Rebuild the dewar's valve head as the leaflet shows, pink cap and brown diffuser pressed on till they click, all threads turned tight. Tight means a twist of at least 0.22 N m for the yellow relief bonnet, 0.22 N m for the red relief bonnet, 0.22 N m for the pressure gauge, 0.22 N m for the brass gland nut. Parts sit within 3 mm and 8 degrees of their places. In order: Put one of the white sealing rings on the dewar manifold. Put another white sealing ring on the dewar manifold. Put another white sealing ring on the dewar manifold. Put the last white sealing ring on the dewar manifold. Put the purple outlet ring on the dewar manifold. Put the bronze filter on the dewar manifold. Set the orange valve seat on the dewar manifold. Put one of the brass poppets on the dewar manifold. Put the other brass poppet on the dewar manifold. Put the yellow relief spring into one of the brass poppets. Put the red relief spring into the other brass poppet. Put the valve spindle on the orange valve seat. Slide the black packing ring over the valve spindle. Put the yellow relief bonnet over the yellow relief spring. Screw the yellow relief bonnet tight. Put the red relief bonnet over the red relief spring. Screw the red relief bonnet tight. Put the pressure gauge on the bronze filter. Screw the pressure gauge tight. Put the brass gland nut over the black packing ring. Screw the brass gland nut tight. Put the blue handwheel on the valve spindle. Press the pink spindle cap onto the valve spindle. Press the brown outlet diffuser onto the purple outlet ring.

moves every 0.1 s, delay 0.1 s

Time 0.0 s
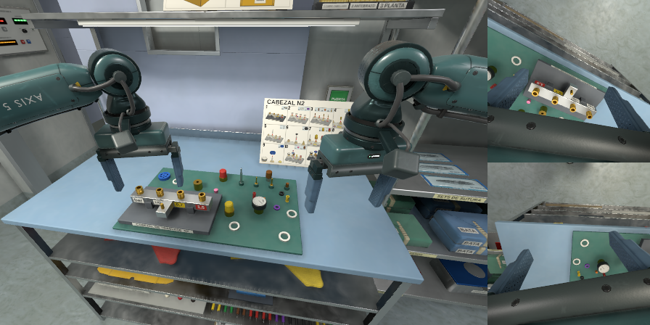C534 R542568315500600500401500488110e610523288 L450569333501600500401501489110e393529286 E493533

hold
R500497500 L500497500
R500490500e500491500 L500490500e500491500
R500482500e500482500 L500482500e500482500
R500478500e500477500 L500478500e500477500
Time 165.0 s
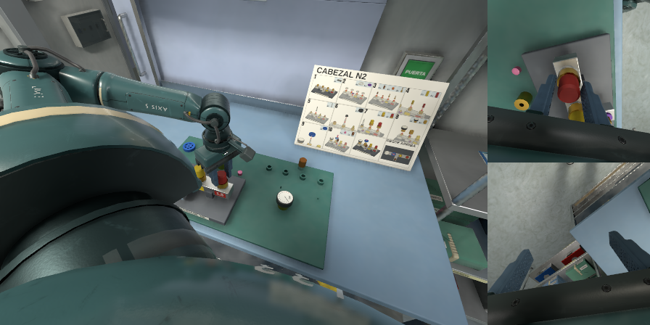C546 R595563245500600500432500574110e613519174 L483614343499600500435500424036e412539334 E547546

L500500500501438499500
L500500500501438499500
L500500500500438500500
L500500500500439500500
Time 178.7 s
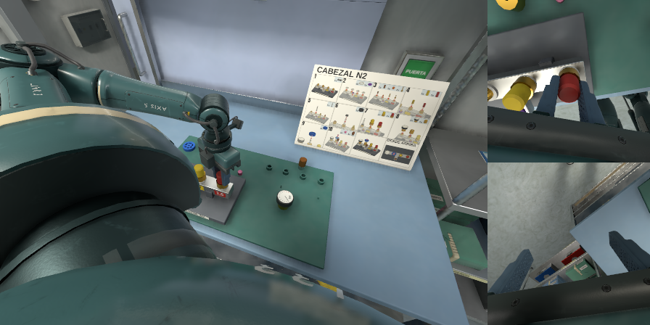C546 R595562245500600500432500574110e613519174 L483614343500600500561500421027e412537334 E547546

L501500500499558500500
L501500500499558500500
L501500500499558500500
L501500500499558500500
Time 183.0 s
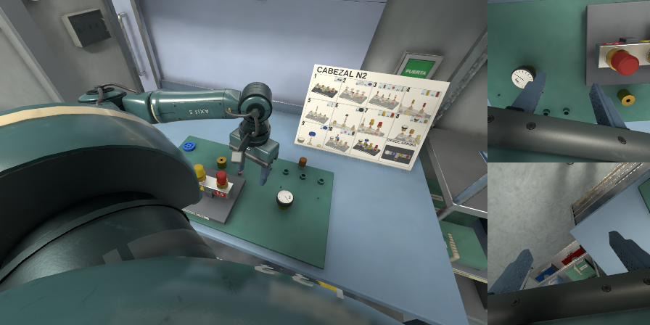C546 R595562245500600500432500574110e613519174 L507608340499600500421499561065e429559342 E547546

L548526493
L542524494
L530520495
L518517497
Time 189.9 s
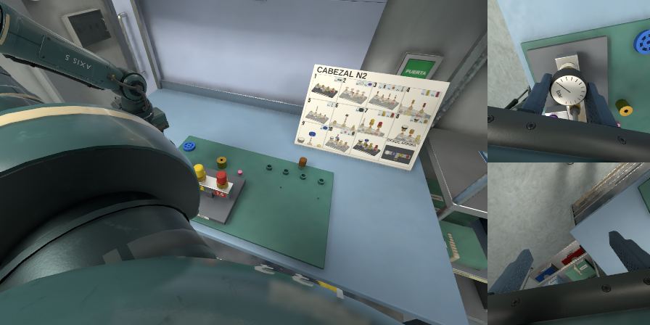C546 R595562245500600500432500574110e613519174 L433608363500600500570500572049e407503314 E547546

hold
L501500500
hold
L500500500
hold
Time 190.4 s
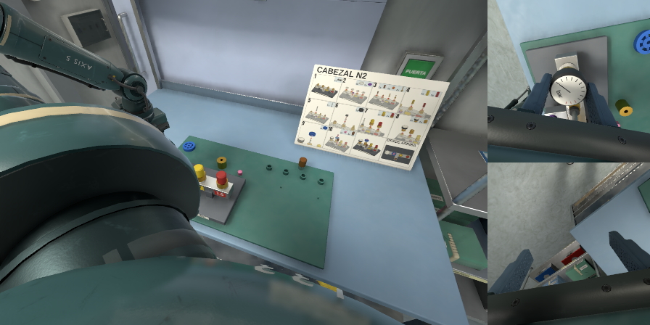C546 R595562245500600500432500574110e613519174 L433609363500600500570500572049e407503314 E547546

hold
L500503500
L500506500
L500506500
L500504500500504500500
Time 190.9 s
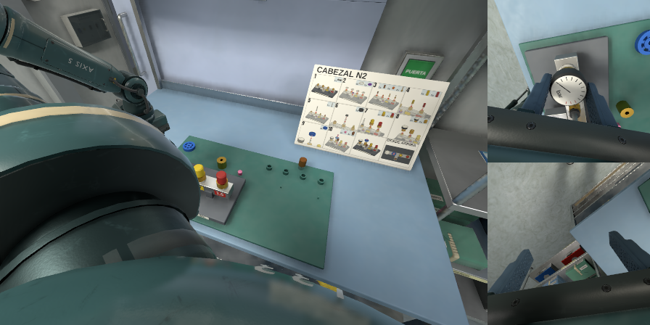C546 R595562245500600500432500574110e613519174 L433610363500600501570500572049e407504315 E547546

L500502500500524500500
L501501501499545500500
L501500501499557500500
L501500500499559500500
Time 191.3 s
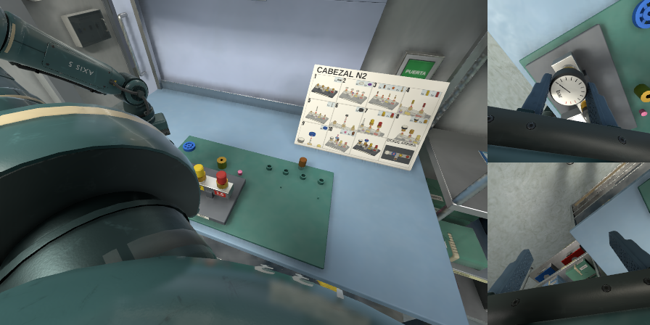C546 R595562245500600500432500574110e613519174 L433611363500600501593500536049e406505315 E547546

L500500500499560501500e493509497
L500500500499560501500
L500500501499560501500
L500500501499560501500
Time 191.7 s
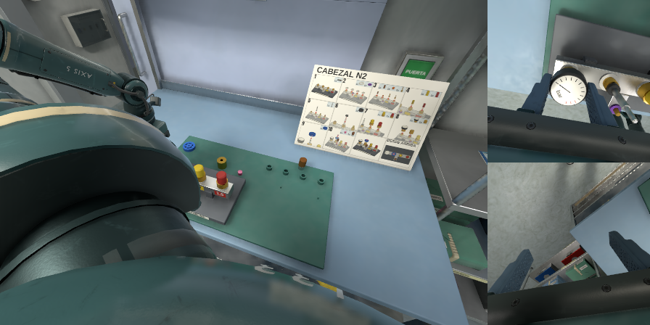C546 R595562245500600500432500574110e613519174 L434611363500600501588500453049e403509314 E547546

L500500501499559501500
L500500501499559500500e495508497
L500500501499560500500
L500500501499560500500
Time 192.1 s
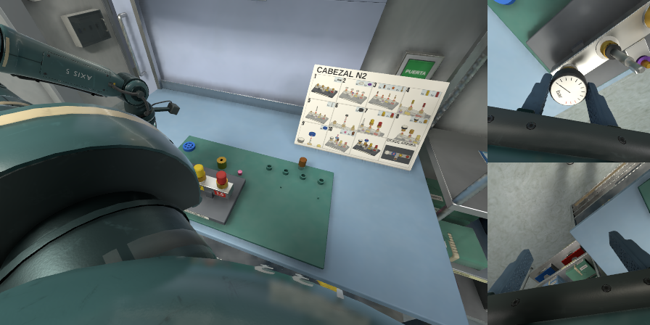C546 R595562245500600500432500574110e613518174 L433611363500600500523500403049e401511313 E547546

L500500501499560500500
L500500501499560500500
L500500501498560500500
L500500501498559501500e497507500
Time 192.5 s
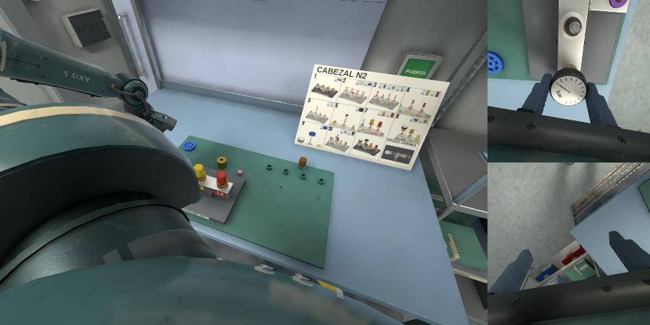C546 R595562245500600500432500574110e613519174 L434611363500600501440501420049e400512312 E547546

L500500502499559501500
L500500502499560501500
L500500502499560501500
L500501502499552501510e498506500
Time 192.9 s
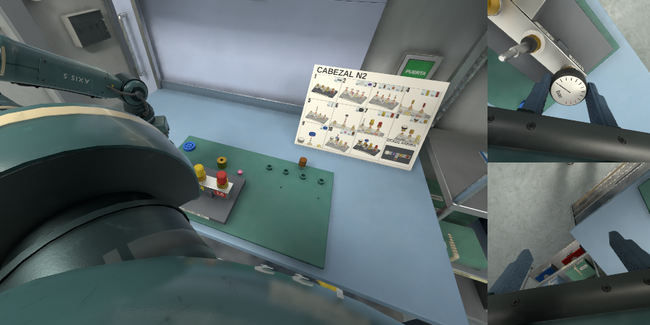C546 R595562246500600500432500574110e613519174 L433611363501600501400501492049e399514311 E547546

L501501502500511501500
L500501501500467501500
L500500500500443501500
L499500499500438500500
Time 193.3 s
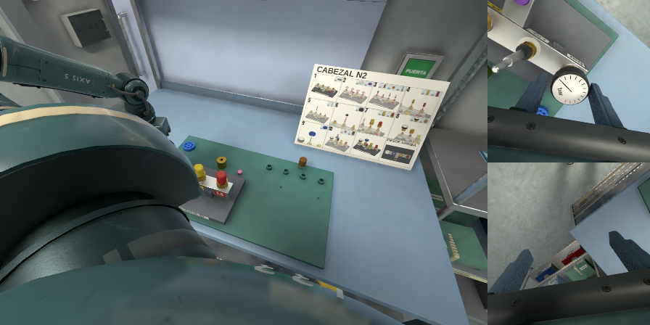C546 R595562245500600500432500574110e613518174 L433611363500600500400500491059e398515311 E547546

L500500500501438500500e501497501
L500500500501438500500
L501500500501438500500
L500500500501438500500
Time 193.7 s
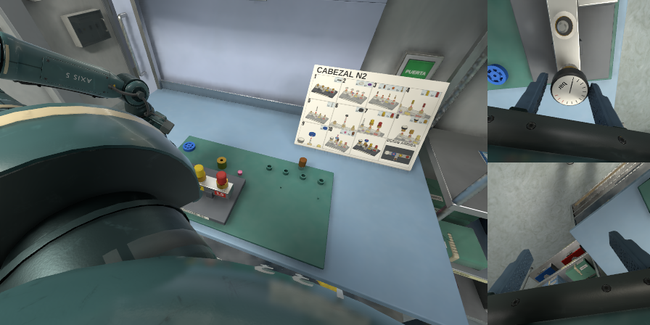C546 R595562245500600500432500574110e613519174 L434612363500600500445500416059e399514312 E547546

L500500500501438500500
L500499500501438500500e502497501
L500499500501438500500
L499500500501439500500
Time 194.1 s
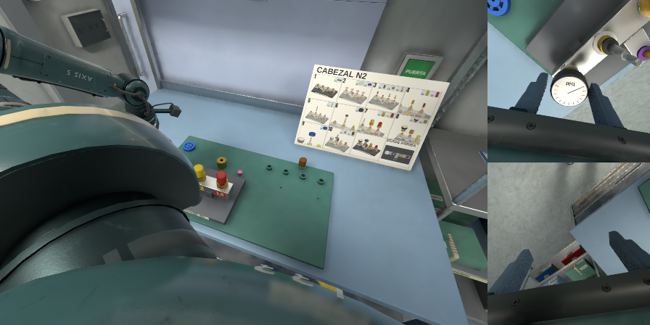C546 R595562245500600500432500574110e613519174 L434611363500600500531500405059e401512313 E547546

L499500500501438500500
L500500500501438500500
L500500500501438500500
L500500500501438500500e505495503
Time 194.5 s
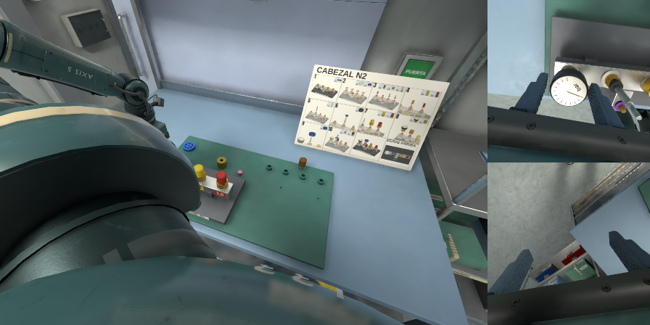C546 R595562245500600500432500574110e613519174 L433611363500600500593500463059e403509314 E547546

L500500500501438500500
L500500500501438500500
L500500500501438500500
L500500500501438500500
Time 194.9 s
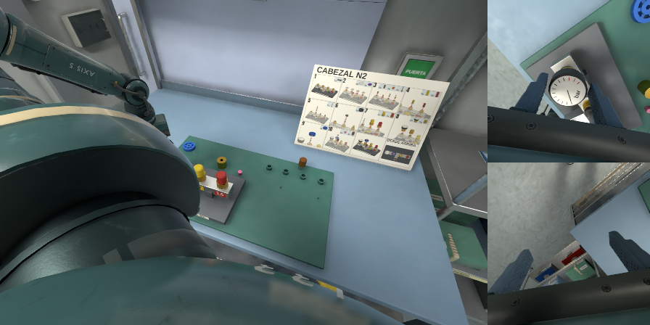C546 R595562245500600500432500574110e613519174 L433611363500600500587500550059e405506315 E547546

L500500500501438500500e507493504
L500500500501438500500
L500500500501438499500
L500500500501439500500
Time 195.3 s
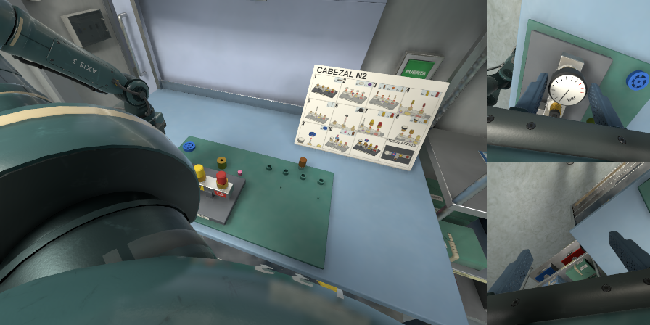C546 R595562245500600500432500574110e613519174 L433611363499600501516500599059e409503317 E547546

L500500500500438500500
L500500500500446500485
L500500500500487500500
L500500500500533500500e490507494
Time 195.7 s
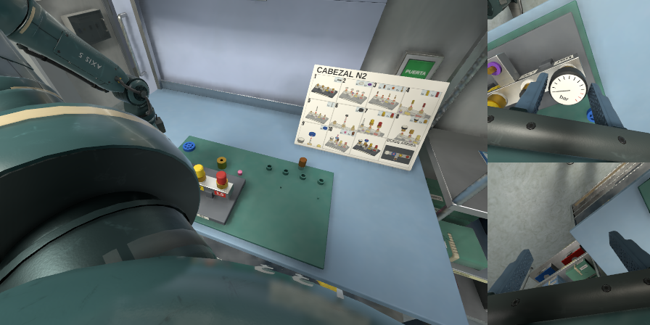C546 R595562245500600500432500574110e613519174 L433611363499600500442500581054e414499320 E547546

L500500500500557500500
L499500501499563500500
L499500501499563500500
L499500501499563500493
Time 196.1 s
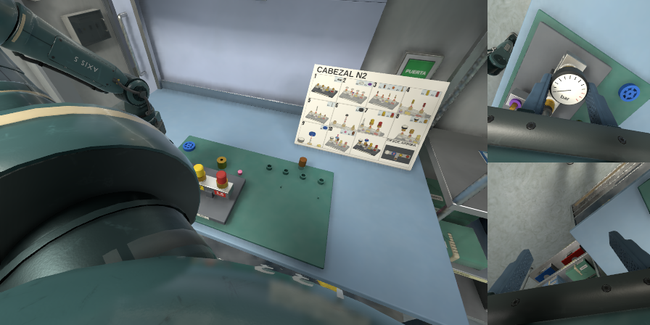C546 R595562245500600500432500574110e613519174 L434611363500600500516500599049e410501318 E547546

L499500501499562500504e488511494
L499500502499563500500
L499500502498563500500
L499500502499563501500
